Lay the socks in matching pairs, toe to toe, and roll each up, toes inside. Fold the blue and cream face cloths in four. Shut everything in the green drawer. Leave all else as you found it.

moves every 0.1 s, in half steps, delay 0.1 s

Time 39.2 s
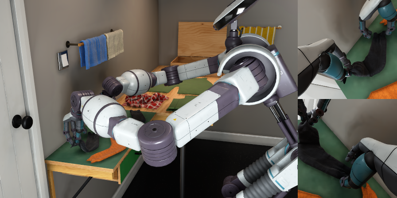C518 R420668642500600500401500488057t521519653i530596655m505597655e529619726 L411660592500600500573500432000t521451654i532435655m503440654e503615487

R500516500 L502504501
R500508500
hold
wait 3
R502502499
hold
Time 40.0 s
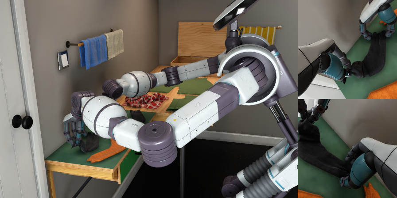C518 R421671641500600500401500488057t521519653i530596655m505597655e529619726 L412661592500600500573500432000t521451654i532435655m503440654e504615487

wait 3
R500502500
R500506500
R500508500
R500508500
R500506500
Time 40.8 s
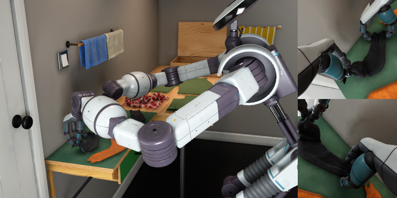C518 R421672641500600500401500488057t521519653i530596655m505597655e529620725 L412661592500600500573500432000t521451654i532435655m503440654e504615487

R500506500
R500508500
Rm501500500
hold
hold
hold
